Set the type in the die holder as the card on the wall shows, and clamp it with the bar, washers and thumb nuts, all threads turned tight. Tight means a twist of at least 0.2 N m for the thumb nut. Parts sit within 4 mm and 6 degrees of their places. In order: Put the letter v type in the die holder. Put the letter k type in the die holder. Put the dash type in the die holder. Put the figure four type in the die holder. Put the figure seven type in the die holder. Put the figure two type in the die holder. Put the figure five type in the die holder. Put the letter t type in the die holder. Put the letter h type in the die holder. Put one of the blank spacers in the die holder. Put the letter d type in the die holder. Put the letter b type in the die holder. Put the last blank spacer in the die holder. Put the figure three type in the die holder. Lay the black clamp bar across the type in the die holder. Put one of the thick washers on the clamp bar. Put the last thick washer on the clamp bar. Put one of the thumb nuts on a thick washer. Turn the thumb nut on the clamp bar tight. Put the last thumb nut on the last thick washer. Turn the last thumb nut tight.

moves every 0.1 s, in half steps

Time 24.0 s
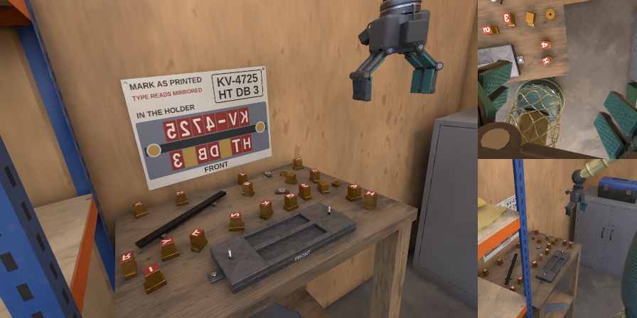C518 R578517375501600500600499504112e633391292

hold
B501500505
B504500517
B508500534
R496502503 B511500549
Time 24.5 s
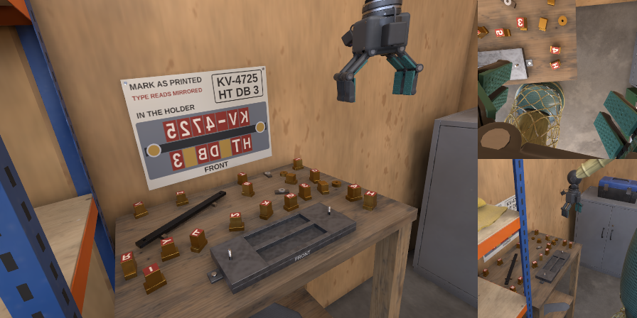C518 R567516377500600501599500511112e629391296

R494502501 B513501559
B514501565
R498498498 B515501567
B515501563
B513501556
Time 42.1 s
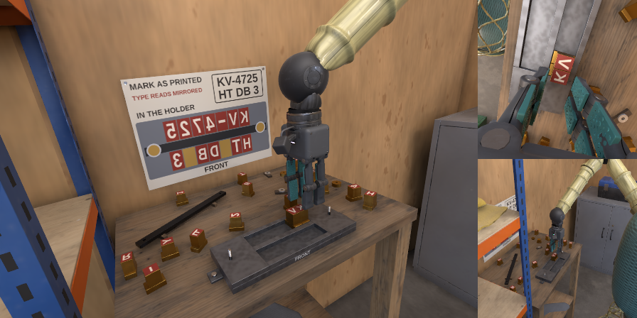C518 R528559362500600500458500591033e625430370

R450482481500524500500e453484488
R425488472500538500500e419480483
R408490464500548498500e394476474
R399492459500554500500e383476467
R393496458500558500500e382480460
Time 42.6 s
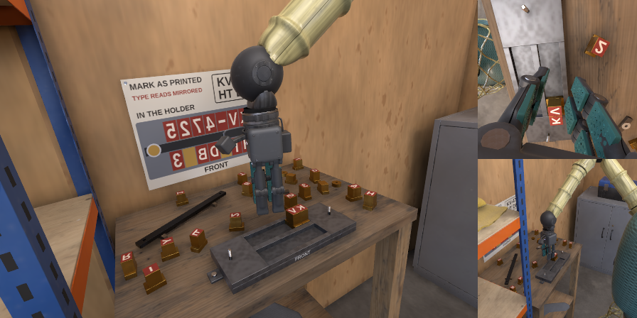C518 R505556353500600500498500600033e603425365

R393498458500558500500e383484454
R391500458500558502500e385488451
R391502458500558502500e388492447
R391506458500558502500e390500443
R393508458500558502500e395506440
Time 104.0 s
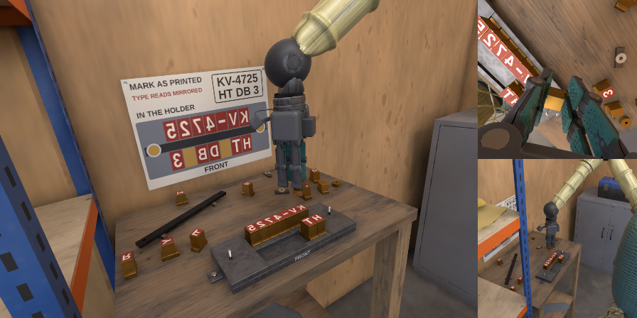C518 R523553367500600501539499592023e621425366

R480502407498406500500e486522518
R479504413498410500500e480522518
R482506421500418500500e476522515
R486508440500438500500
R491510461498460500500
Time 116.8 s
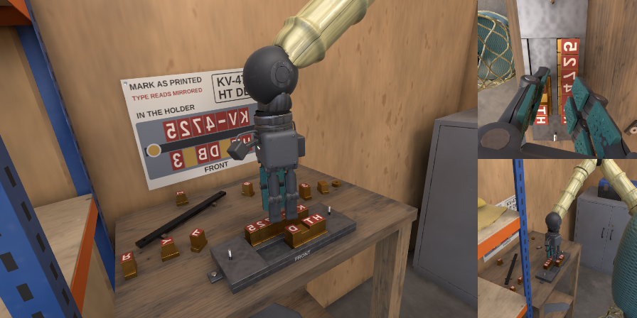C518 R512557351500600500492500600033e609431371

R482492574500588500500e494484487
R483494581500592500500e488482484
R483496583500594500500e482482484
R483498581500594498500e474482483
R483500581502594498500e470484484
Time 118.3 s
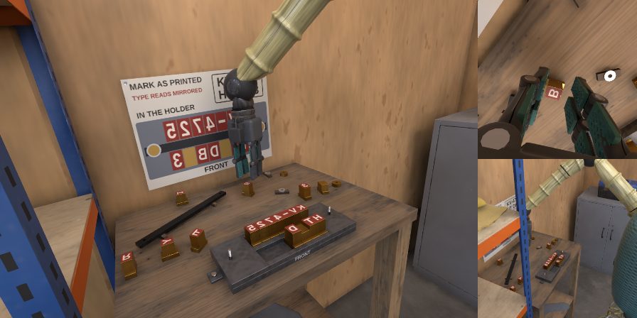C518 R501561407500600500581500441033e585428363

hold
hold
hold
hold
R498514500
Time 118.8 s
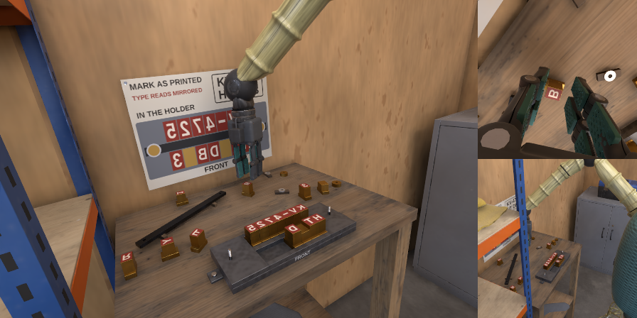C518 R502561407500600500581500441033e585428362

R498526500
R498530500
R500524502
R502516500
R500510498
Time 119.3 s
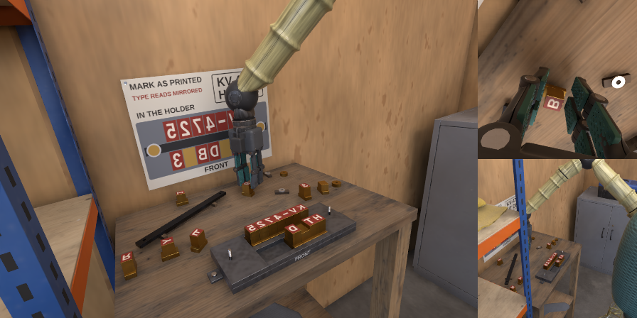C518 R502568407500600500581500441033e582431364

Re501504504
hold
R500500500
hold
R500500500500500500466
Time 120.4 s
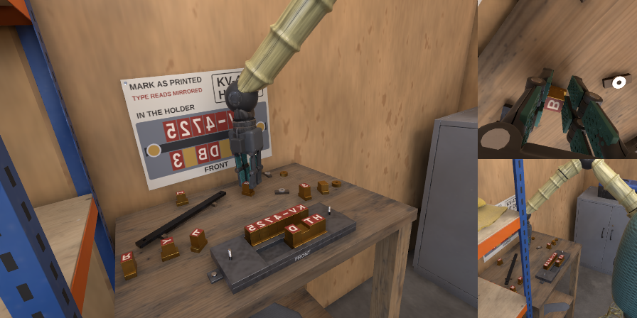C518 R501567407500600500581500442023e582431364

R500450498
R501444496500498500500e522474487
R500456486500486500500e525480493
R504474472500470500500e525488497
R504482452500448500500e530490500
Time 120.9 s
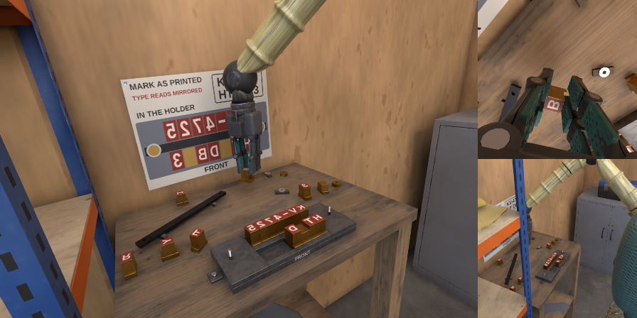C518 R502556404500600500587500451023e588425361

R507484434500428500500e540492505
R510486423500414500500e543494510
R511488419500410500500e545498512
R509490416498406500500e543504514
R509490414498406500500e540508515
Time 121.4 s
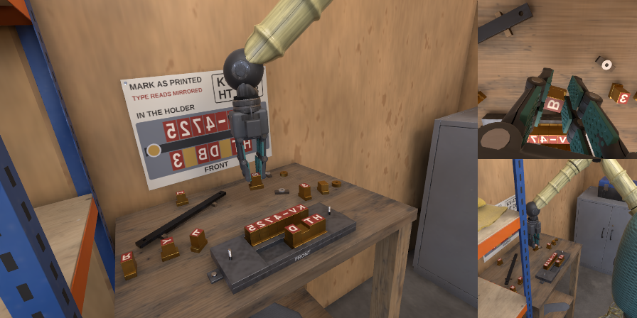C518 R504553384500600501596500528023e599424363

R509492414498406500500e536512517
R511494417500406500500e530514518
R511498417500406500500e526516517
R509500416498406500500e518520518
R509500416498408500500e514522518
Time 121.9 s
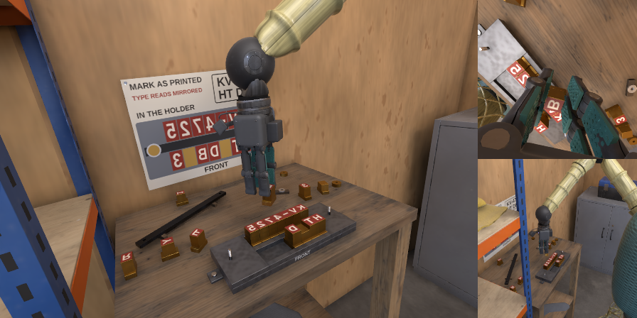C518 R506552361500600501538499592023e606427367

R509500416498408500500e508522517
R511504419498412500500e500522516
R509506429500420500500e496522516
R505508446500440500500e492520513
R503512464498460500500
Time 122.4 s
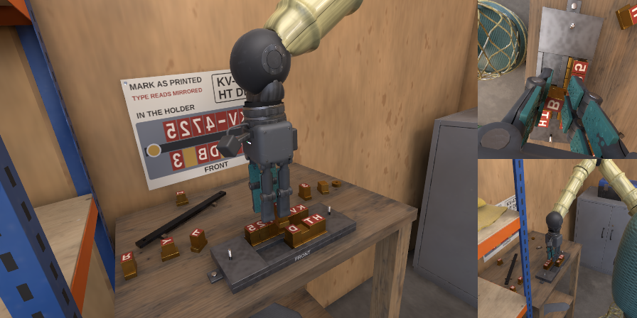C518 R508553341500600501464499593023e606432371

R502508482498480500500
hold
hold
hold
R498516500
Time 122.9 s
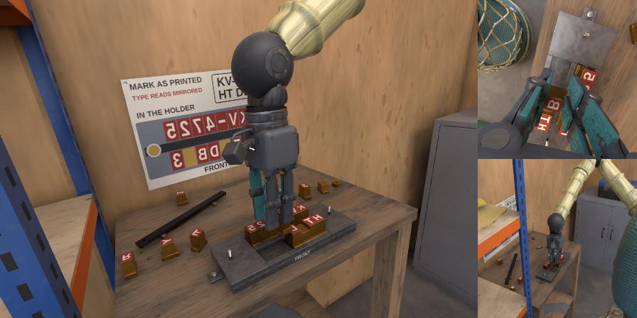C518 R509554339500600500455500590023e606433372

R500532500
R502536500
R502530500e487514508
R502520500e491512507
R502514500e494508503
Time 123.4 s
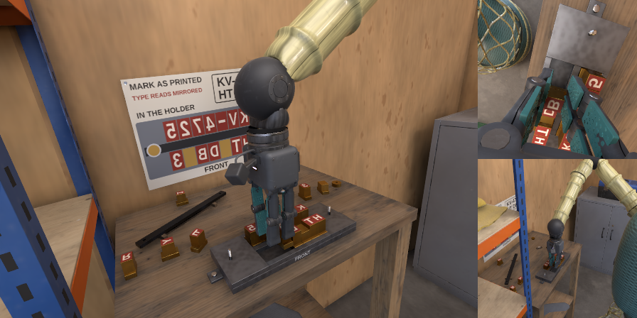C518 R509562339500600500456500590023e602436373

R502512500e496506501
R502510500e496504501
R502510500e496504501
R502508500e496504501
R502504498e498502500
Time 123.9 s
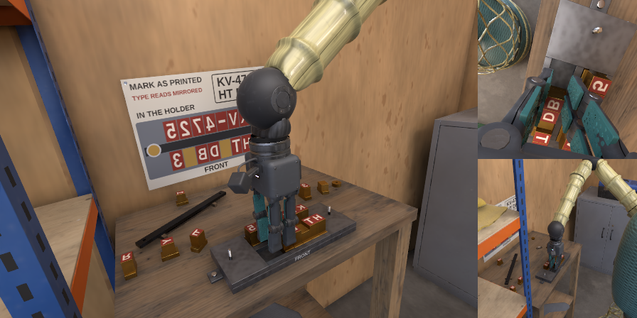C518 R509566339500600500455500590023e601438374

Re498498498
hold
hold
R502502500500500500510
hold
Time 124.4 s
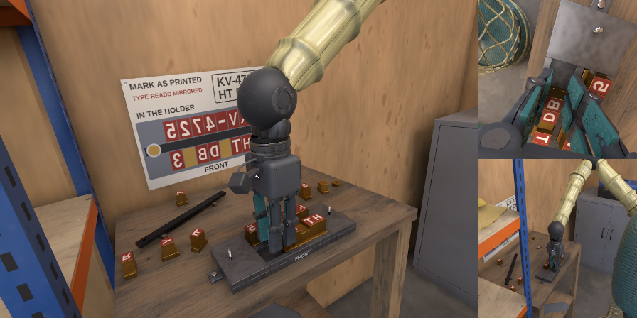C518 R509566339500600500455500589023e601437374

hold
hold
R498486500
R498466500e517488496
R505458507e529488496
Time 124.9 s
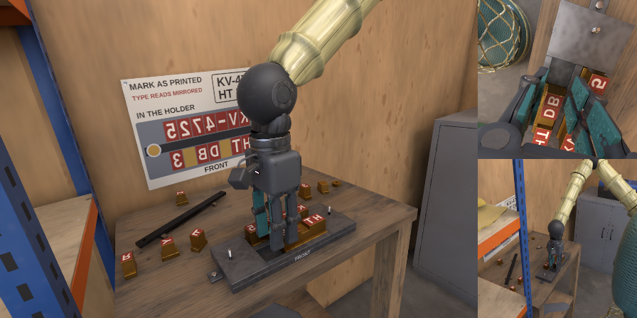C518 R509563339500600500455500590033e603436373

R515468522500504500500e536492499
R527480542500508500500e550498504
R540486566500512500500e567504509
R552490583500514500500e582510509
R559492592500514500500e588514509
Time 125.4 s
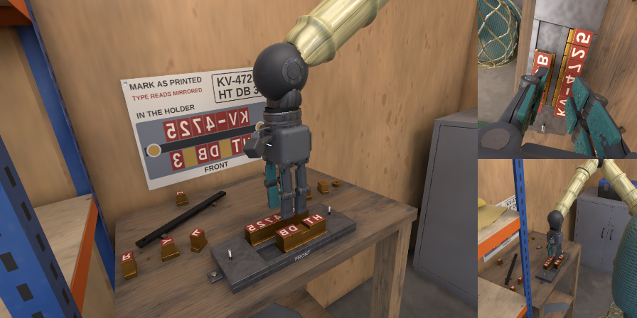C518 R518557353500600500463500593033e619436374

R560496595500516498500e584516507
R558500596500518498500e578516504
R558504596500516500500e574520504
R560506597502516500500e570520503
R558508594502516498500e562522502
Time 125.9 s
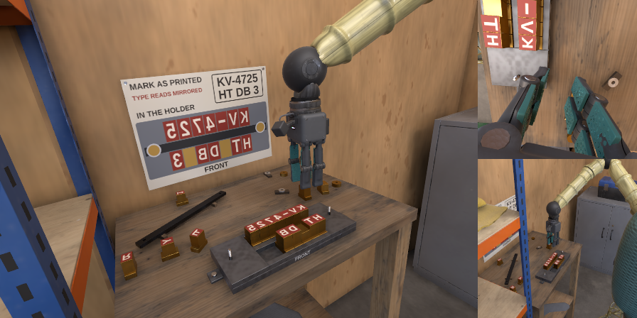C518 R535557379499600500478500597033e642442376

R553512588502516498500e550522501
R543516572502512500500
R531518553500508500500
R518516531500506498500
hold
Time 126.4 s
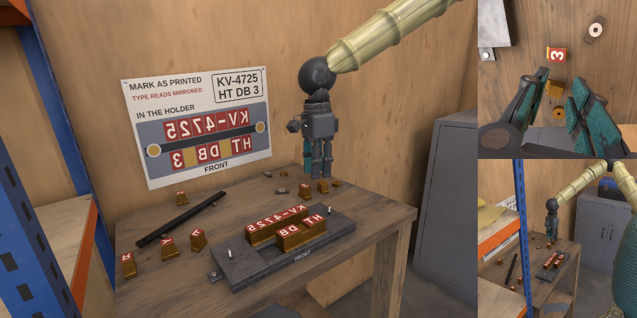C518 R546561396500600499488501599033e651447376

hold
hold
hold
R500516500
R500532500
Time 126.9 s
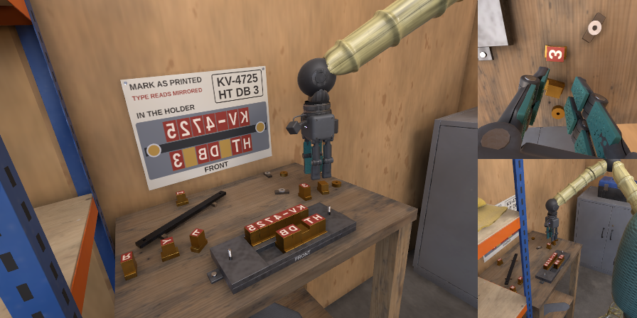C518 R546563397500600500488500599033e650447377

R500536500e494518511
R500530500e494518511
R500520498
R498512498
hold
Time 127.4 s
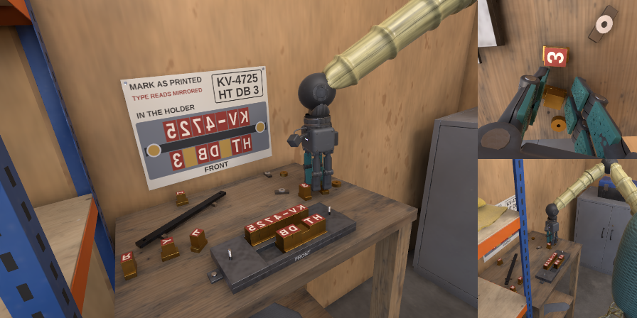C518 R546570396500600500488500599033e648450379

hold
hold
hold
R500500500500500500466
hold
hold
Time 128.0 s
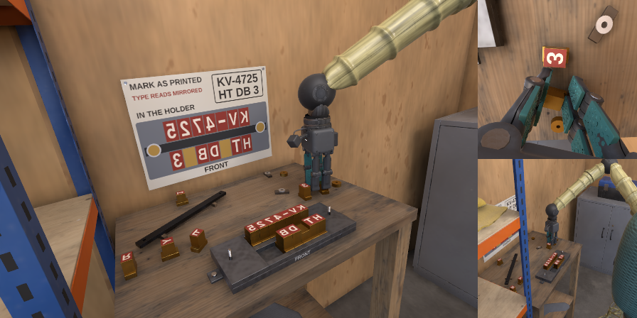C518 R546570396500600500488500599023e648450379

hold
R498496500
R498484498
R500466498
R500450498
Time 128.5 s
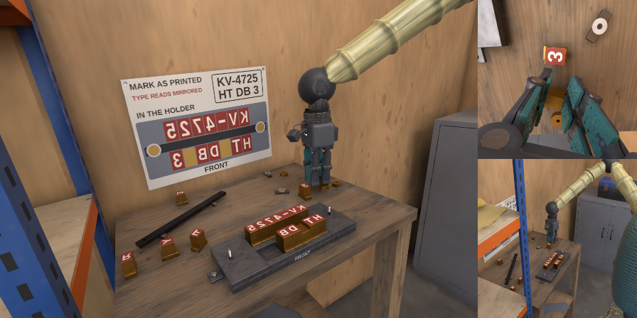C518 R546565396500600500488500599023e649448378

R499444496e516482486
R492456487500498500500
R482474471500494500500
R466482451500492500500
R452482433500490500500e458480499
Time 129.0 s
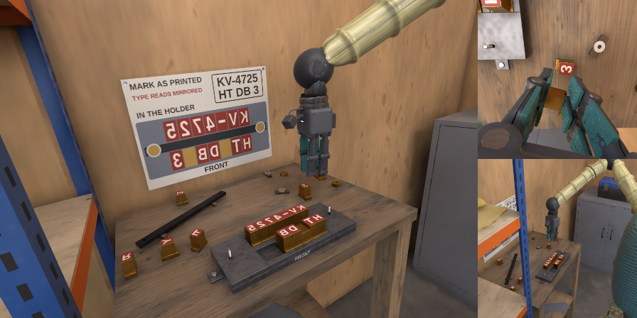C518 R541556389500600500484500599023e648443375

R444484420500486498500e446478499
R442488416500486500500e438478498
R440490416500486500500e436480498
R441492414498486500500
R441494414498486500500
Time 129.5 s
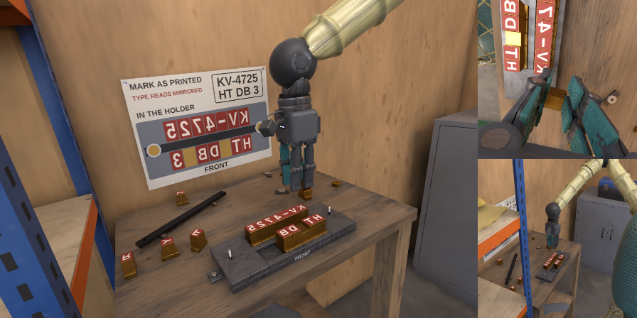C518 R525553366501600500471500596023e631437375

R441496414500486502500e426484492
R441498414500486502500e426490494
R443500414498486500500e420492492
R446504420498486500500e421492488
R449506427500488500500e427494488
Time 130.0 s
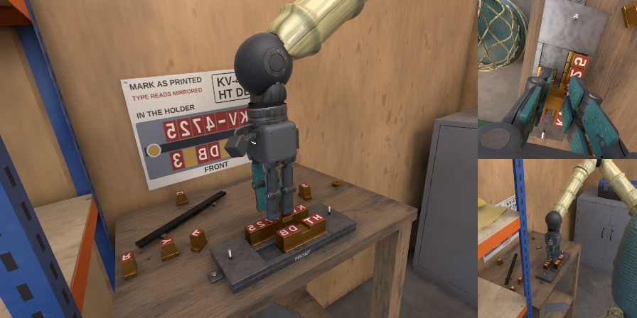C518 R509554343501600500458500591023e609433372

R461508444500492500500
R476510465500494502500
R488508482
hold
hold
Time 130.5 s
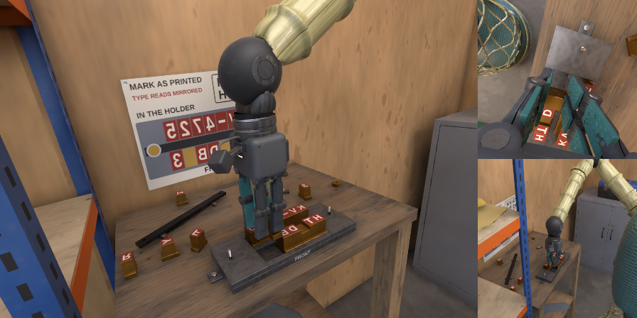C518 R504556336500600501455499589023e600433370

hold
hold
R500516502
R502532502
R502536502e485518508
R502528500e489516509
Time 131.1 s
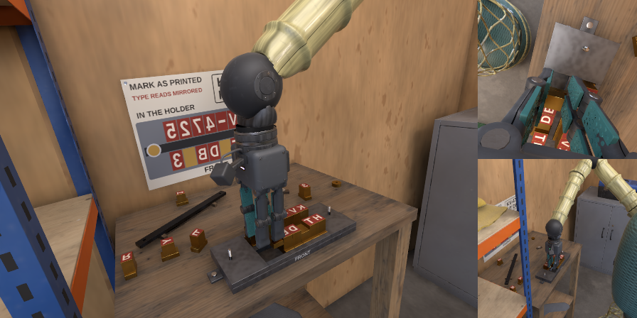C518 R504561337500600500455500589023e597435371

R502520500
R502514500
R502512500
R502512500
R502510500
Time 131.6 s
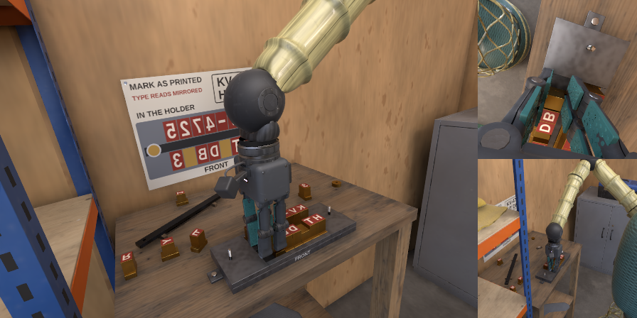C518 R505566337500600500455500589023e596437372

R502508500
hold
hold
R502502500500500498510
hold
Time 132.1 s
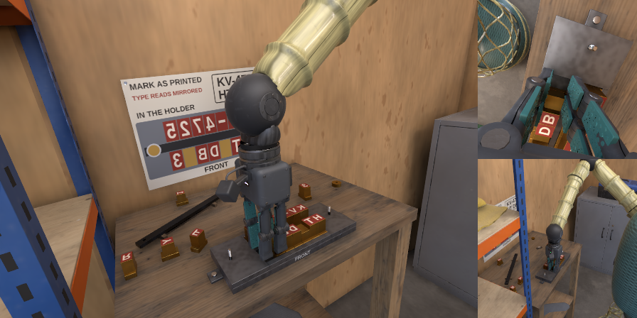C518 R505567337500600501455500589028e595437373

R500500498500500500500
hold
R500498500
R500490500
R498478500
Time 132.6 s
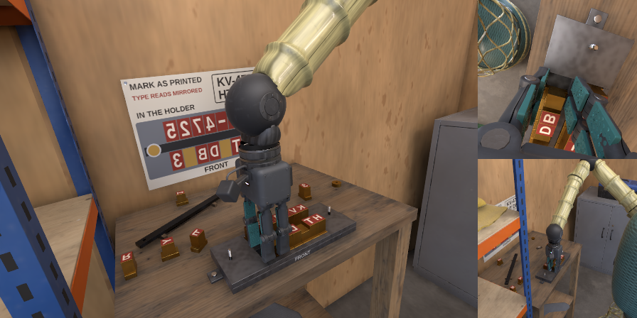C518 R505566337500600500455500589033e595437372

R498468500e519490496
R502464502e523490497
R508468513e530492500
R514476528500502500500
R524484549500504500500
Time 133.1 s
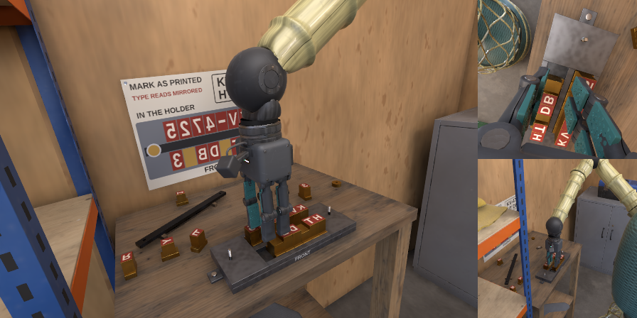C518 R507558340500600501455500590033e602434372

R533488569500504500500
R540492582500504500500e572516519
R543496588500506500500e576522520
R545500589500506500500e571520515
R543500588500506500500e565518511
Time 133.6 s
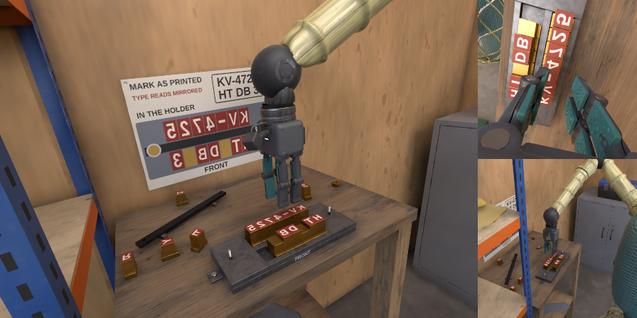C518 R518556362500600500460500592033e622439376

R543504588e559520510
R543508588502504500500e555522509
R541512584502506500500e549522508
R537512575500506498500e539522509
R527516558500504498500
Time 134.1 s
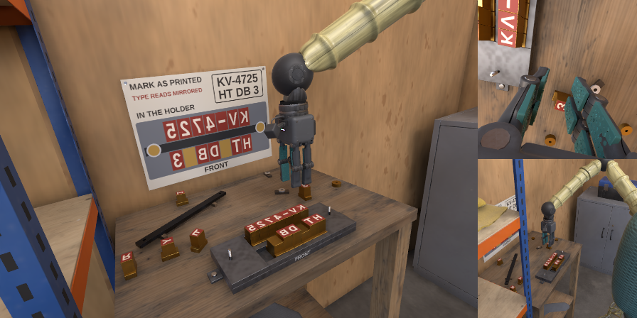C518 R530559385500600500464500593033e637445379

R517518539
R508512517
R501504504
hold
hold
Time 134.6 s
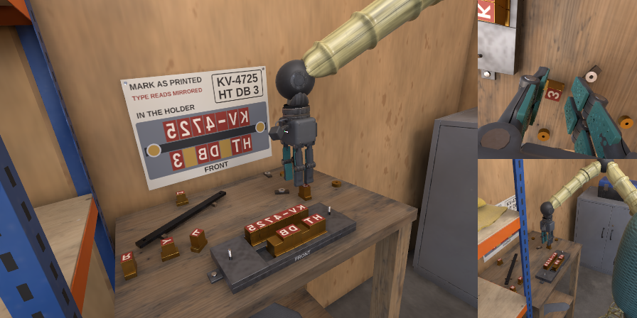C518 R532561390500600500465500594033e638447380

R500512498500502500500
R502526498
R500530500
R500526500
R500518500e499512506
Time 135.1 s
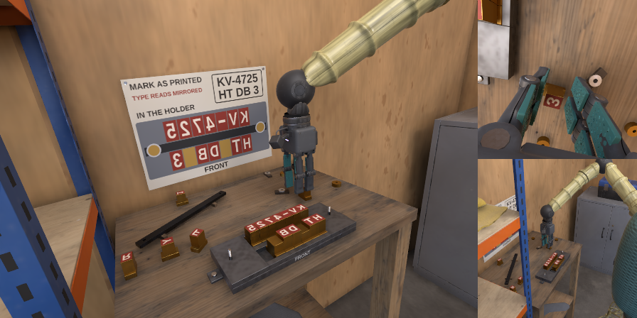C518 R532567390500600500466500594033e636449381

R500510500
R500504500
hold
hold
hold
R500500500500502500467
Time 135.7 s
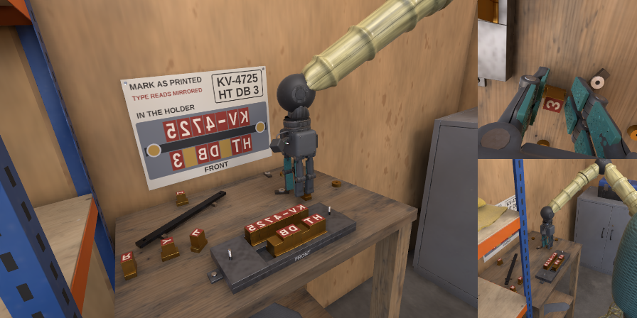C518 R532569390500600500466500594033e636450381

hold
hold
hold
R498496500
R498484500
R500466498
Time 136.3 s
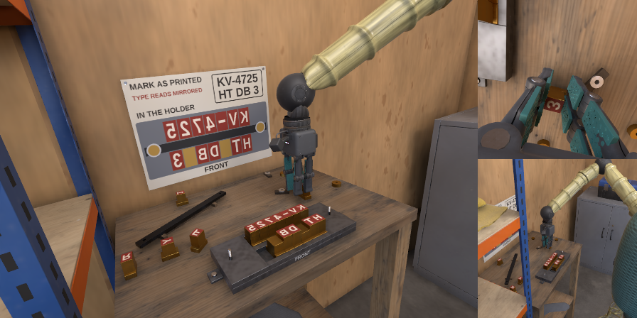C518 R532568390500600500467500594023e636449381

R500450498
R499444496e516480488
R492454485500498500500e507484491
R482472469e489484493
R469480447500496500500e469480492
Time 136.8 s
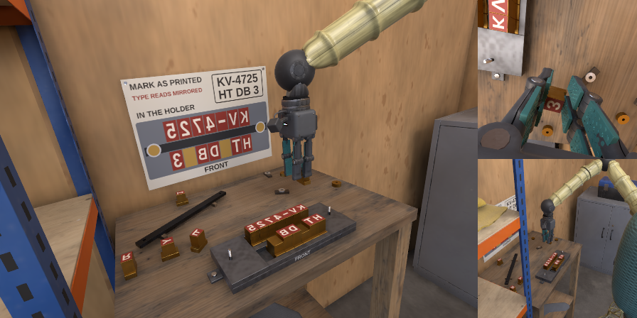C518 R531556387500600500466500594023e638444378

R457480426500494500500e455474490
R451482411500494500500e443472489
R448488406500494500500e437476490
R446490406500494500500e431478489
R446492406500494500500e429480487
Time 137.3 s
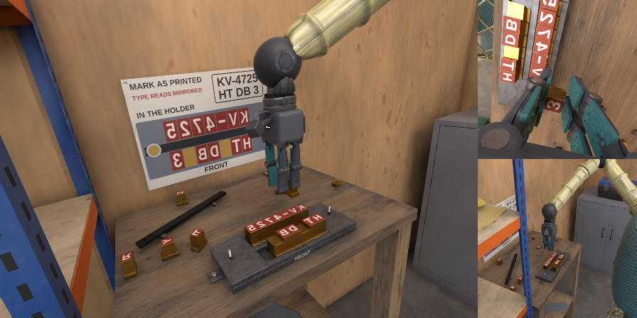C518 R517552364500600501461499592023e623437375

R446496404498494500500e423480484
R446498406498494500500e422482482
R449500411500494500500e422486482
R454504419500496500500e430490483
R466510439
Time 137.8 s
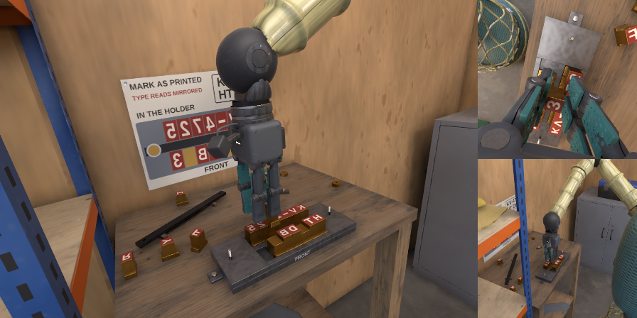C518 R503552339501600501456500590023e601432370

R477512461498498500500
R490508481
hold
R500498500
hold
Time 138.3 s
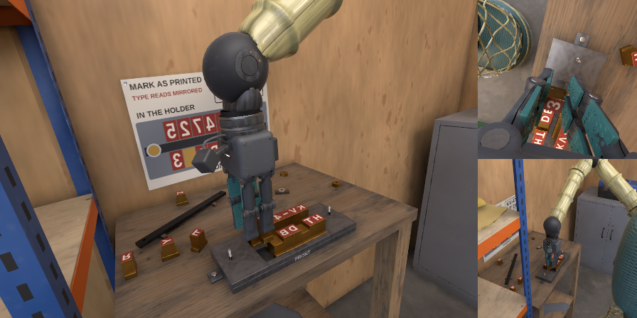C518 R500554334500600500455500589023e595432369

R500502500
R500516502
R502530502
R502534502502500500500e489516509
R502528500e491514507
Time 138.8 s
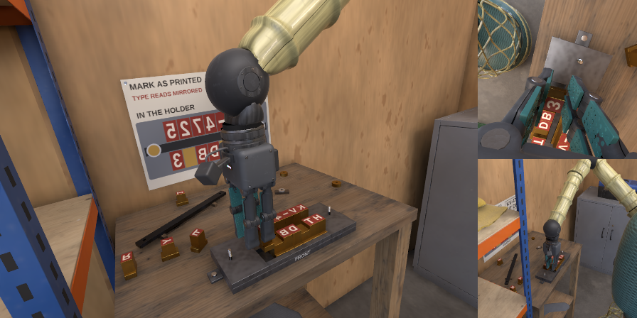C518 R500560334501600500455500589023e593434370

R502520500e493508505
R502514500e494504503
R502512500e494504501
R500512500e496504501
R500510498e496504501
